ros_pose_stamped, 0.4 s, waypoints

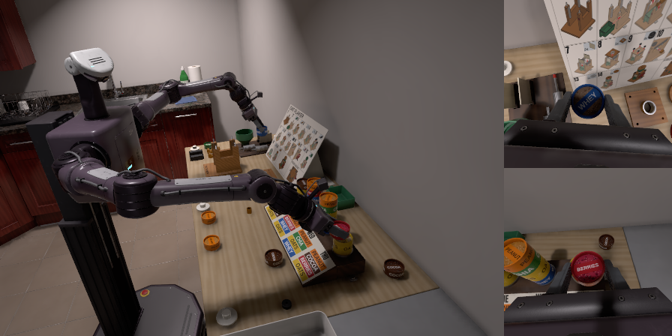R 805 -276 158, 74 22 -64, 28 -96 0, 54. L 588 540 176, 50 -1 -86, -1 -100 0, 55. Base. Camera 627 -1014 735, -6 89 -45, 100 3 -7
right_pose: {position: {x: 0.8054, y: -0.2758, z: 0.1583}, orientation: {x: -0.897, y: -0.130, z: -0.419, w: 0.061}}
right_gripper: {position: 0.0544}
left_pose: {position: {x: 0.5877, y: 0.5395, z: 0.1760}, orientation: {x: 0.965, y: -0.004, z: 0.261, w: 0.002}}
left_gripper: {position: 0.0547}
base: {forward: 0.0000, left: 0.0000, turn_left: 0.000}

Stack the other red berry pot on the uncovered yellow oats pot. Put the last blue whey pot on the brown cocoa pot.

right_pose: {position: {x: 0.8234, y: -0.2488, z: 0.1438}, orientation: {x: -0.898, y: -0.120, z: -0.419, w: 0.056}}
right_gripper: {position: 0.0496}
left_pose: {position: {x: 0.5878, y: 0.5394, z: 0.1761}, orientation: {x: 0.965, y: -0.004, z: 0.261, w: 0.002}}
left_gripper: {position: 0.0498}
base: {forward: 0.0000, left: 0.0001, turn_left: 0.000}
